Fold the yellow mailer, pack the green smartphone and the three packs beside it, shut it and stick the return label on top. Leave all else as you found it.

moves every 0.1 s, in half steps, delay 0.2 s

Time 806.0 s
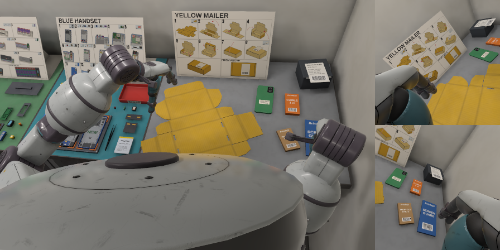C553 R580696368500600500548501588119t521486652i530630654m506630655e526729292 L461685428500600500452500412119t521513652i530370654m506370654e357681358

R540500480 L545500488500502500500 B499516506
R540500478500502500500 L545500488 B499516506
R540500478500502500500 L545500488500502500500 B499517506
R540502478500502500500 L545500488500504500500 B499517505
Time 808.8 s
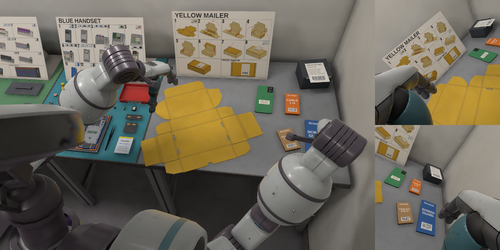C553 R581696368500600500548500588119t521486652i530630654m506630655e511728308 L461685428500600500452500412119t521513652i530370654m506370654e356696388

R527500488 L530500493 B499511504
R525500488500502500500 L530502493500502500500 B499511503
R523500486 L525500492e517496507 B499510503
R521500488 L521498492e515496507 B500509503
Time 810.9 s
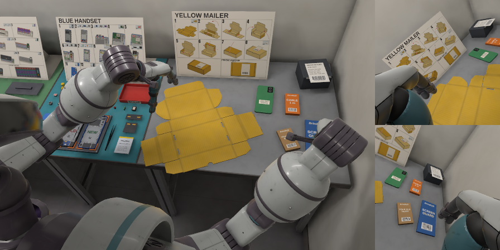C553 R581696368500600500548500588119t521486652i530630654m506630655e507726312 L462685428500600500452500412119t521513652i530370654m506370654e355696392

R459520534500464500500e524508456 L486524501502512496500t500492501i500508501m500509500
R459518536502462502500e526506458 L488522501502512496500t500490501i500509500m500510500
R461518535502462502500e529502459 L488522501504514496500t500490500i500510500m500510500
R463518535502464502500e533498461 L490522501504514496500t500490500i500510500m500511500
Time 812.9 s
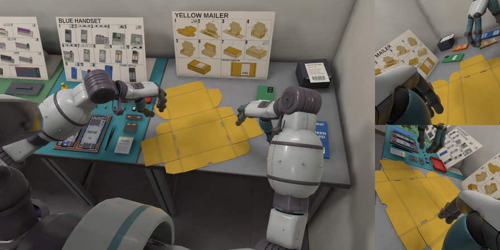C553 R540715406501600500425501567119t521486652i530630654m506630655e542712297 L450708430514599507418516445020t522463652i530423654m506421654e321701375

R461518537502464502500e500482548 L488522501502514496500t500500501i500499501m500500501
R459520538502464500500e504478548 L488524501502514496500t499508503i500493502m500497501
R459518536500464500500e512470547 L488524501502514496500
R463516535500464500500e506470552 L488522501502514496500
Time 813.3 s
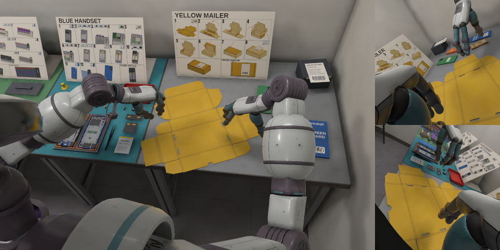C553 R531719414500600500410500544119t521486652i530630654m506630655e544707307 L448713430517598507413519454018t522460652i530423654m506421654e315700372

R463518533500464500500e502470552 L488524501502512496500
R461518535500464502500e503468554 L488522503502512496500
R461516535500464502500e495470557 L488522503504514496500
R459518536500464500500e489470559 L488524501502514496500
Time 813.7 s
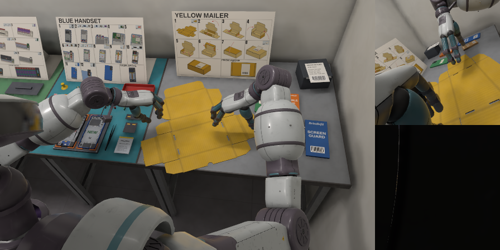C553 R523723422500600500401500517119t521486652i530630654m506630655e545700318 L446718430521598507410522463023t521464654i530420655m506420654e311699370

R459516538502464500500e493462559 L488522501502512496500
R465516533500466500500e495462555 L488522501502512496500
R480510520500480500500e495476535 L494514501
hold
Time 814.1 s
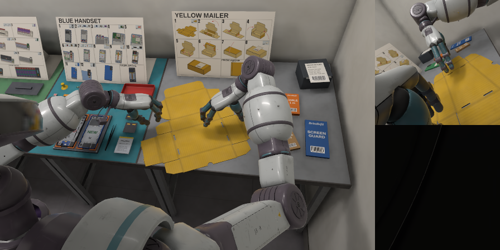C553 R514727430500600500401500489119t521486652i530630654m506630655e544692331 L443723431524597507407525473023t521464654i530420655m506420654e307697368

hold
hold
hold
hold
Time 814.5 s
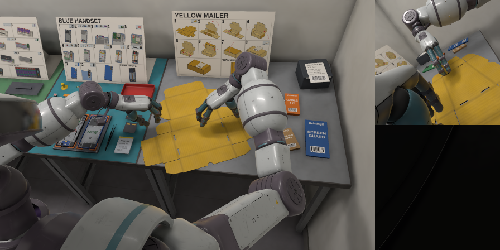C553 R512728431500600500401500483119t521486652i530630654m506630655e543691333 L443724431525597506407526475023t521464654i530420655m506420654e307697368

R498502502 L498502502
hold
hold
hold
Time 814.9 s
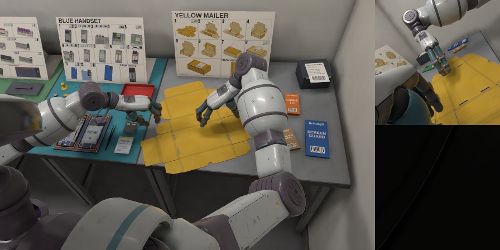C553 R512728432500600500401500484119t521486652i530630654m506630655e543691333 L443724431525597506407526475023t521464654i530420655m506420654e307697368

R501526494
R501552490
R501554492 L500500500
R502538496
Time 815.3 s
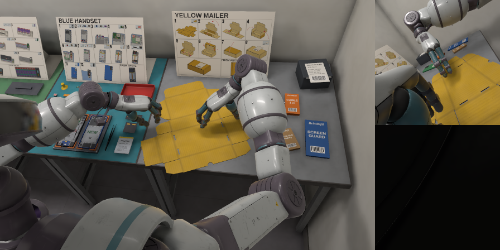C553 R512734431500600500401500484119t521486652i530630654m506630655e543693331 L442725431525597506407526475023t521464654i530420655m506420654e307697368

R500532498
R498528498
R498522498
hold
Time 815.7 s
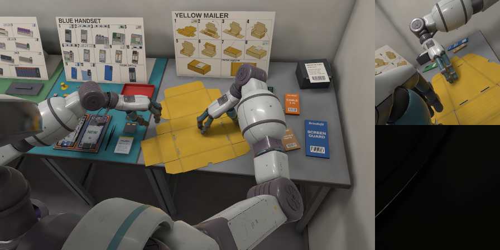C553 R512739430498600501401499484119t521486652i530630654m506630654e542695330 L442724431525597507407526475023t521464654i530420655m506420654e307697368

hold
hold
Rm499501502 L510532505
L519562508
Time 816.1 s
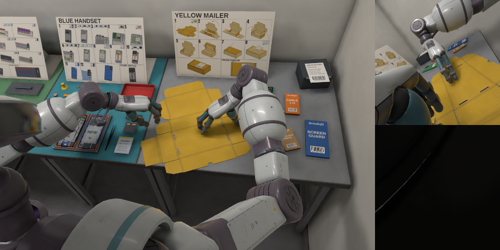C553 R512740430497600501401498484119t521486652i530630654m506630653e542695330 L442724431525597506407526475023t521464654i530420655m506420654e307697368

R500520500m499502502 L519564506
Rt501502501 L511544507502500500500
L504532504
Rm499502501 L502524502
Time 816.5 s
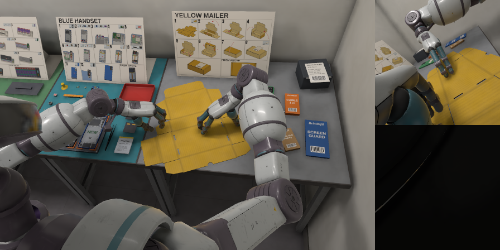C553 R512739430497600501401497484119t521486652i530630654m506630654e542695330 L446736432525597506407526475023t521464654i530420655m506420654e311702366

hold
R498520500 Lt500501500
Lt500502500
Rm500503501
Lt500503500
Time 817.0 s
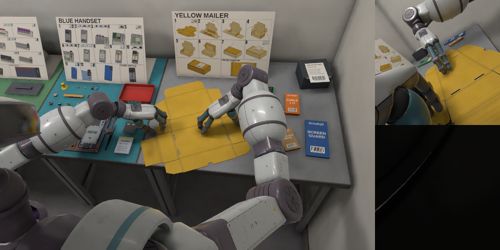C553 R512739430497600501401497484119t521486652i530630654m506629655e542695330 L446738432525597507407526475022t521463653i530420655m506420654e311702366

L512508505
L523508508
L529508510t500501501
Rt502502501m499504500 L529506510t500498500
L519498508
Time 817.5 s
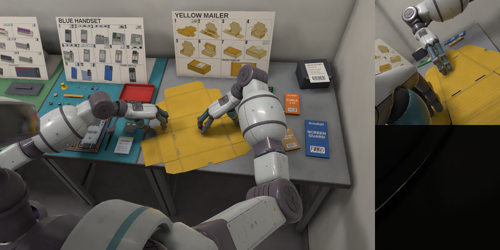C553 R512739430497600501401497484119t521486652i530630654m506629655e542695330 L448738432525597507407525475027t521467653i530420655m506420654e314703368

Rm499504500 L510488505t501496500
L510476505t501493500
L515466507t501491499
L523464508t501489498
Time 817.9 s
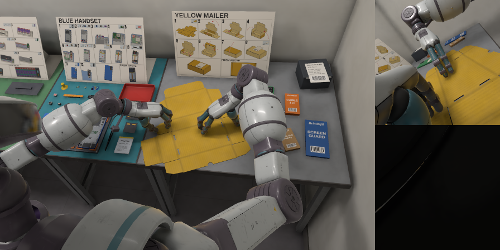C553 R512739430497600501401497484119t522486652i530630654m506630654e542695330 L451736433524597507407525475031t521471654i530420655m506420654e317703369

L531464511t501487498
Rm499504500 L541468513t501484497
Rm499505500 L547476514t501481496
L535492511500502498500t501479496
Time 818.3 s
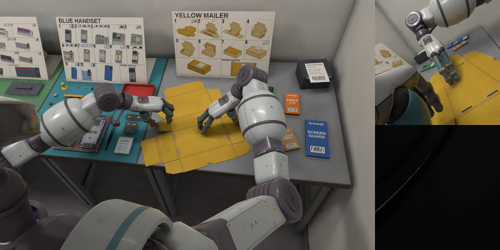C553 R512739430497600501401498484119t522486652i530630654m506629654e542695330 L455727434524597507407525475034t522474655i530420655m506420654e321702374

Rt500501500 Lt501479495
Lt501487497
Rm499505501 Lt501497500
L498504500t501504502
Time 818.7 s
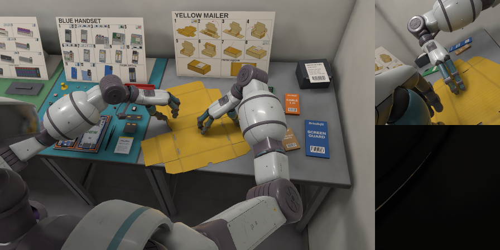C553 R513740430497600501401497484119t522487652i530630654m506631654e542695330 L461724436524597506406525476012t521452650i530420655m506420654e325702376

L478500496500500498500t500508503
L457496492500500496500t501510503
Rm499504500 L445504489501500492500t501510503
L447518489503500490500t500508501
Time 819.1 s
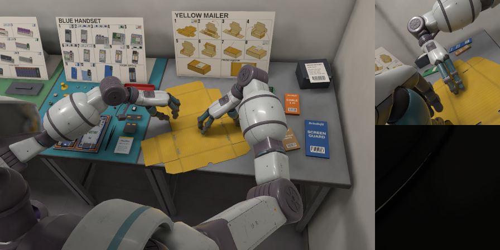C553 R513739430497600501401497484119t522487652i530630654m506631655e542695330 L458724435525597507407526476014t522455651i530420655m506420654e320701374

L457536492503500488500
L471544494501500488500t499503500
Rt500501500 L486548499501500492500
Rt500502500 L502544502501500494500
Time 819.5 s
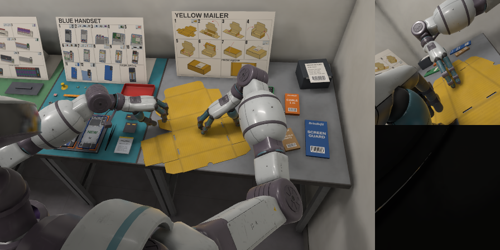C553 R513739430497600501401497484119t522486652i530630654m506630655e542695330 L448729432533594509409534476023t522464653i530420655m506420654e309702365

L517520507
Rt500503500 L527494508
L535480511499500506500
Rt500505501 L541482515497500510500
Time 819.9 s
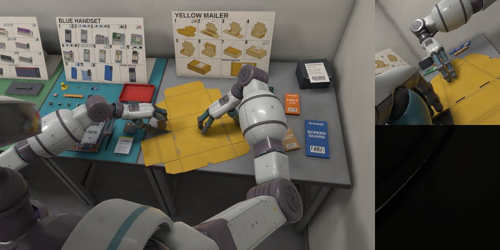C553 R513740430497600501401497484119t522487651i530630654m506631654e542695330 L449734433537593510410538477024t521465653i530420655m506420654e312704364

L550482516497500512500
L554486517497500514500
Rm499503501 L558492515497500512500t500499500
L556498515
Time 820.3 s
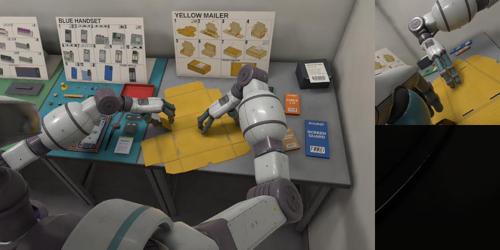C553 R513739430497600501401498484119t522488651i530630654m506631654e542695330 L458730435530595508408531476025t521465653i530420655m506420654e323704372

L552510516500500502500
L545522514t500498500
Rm499503500 L537530513
L527530508500500500500t500498500
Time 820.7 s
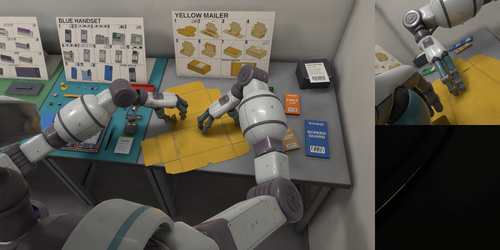C553 R513739430497600501401497484119t522488651i530630654m506631655e542695330 L470731438525597507406526476025t521465653i530420655m506420654e335706377

L500508502499498506500
L473478494497498510500
L455472492495500516500
Rm499502501 L451484490494500523500
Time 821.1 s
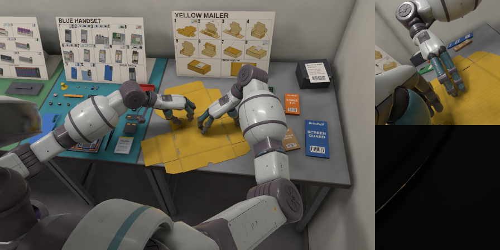C553 R513739430498600501401498484119t522489652i530630654m506631654e542695330 L473734439522597506406523475023t521463653i530420655m506420654e337705378

L453500490492500527500t500501500
L457510488492500527500
L471510492494500519500
hold
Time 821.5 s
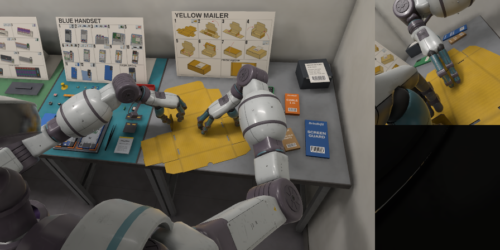C553 R513739430497600501401498484119t522489652i530630654m506631654e542695330 L462731436506600502404506474023t521464653i530420655m506420654e333700382

hold
hold
hold
hold
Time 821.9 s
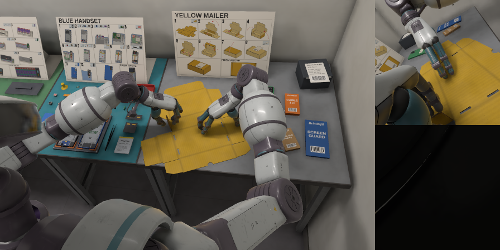C553 R513739430497600501401498484119t522489652i530630654m506631654e542695330 L459732435500600500403500474024t521464653i530420655m506420654e333699383

Rm499502501 L502504504
hold
hold
hold
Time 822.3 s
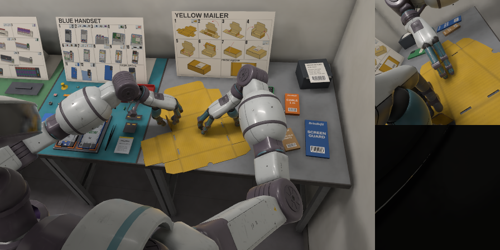C553 R513739430497600501401498484119t522489652i530630654m506631655e542695330 L459732435500600500403500474024t521464653i530420655m506420654e334699383

hold
L500504502
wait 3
Rm498502500
hold
hold
L501500510500502500500t500496500i500504500m500503500
L504500518t500494500i500505500m500505500
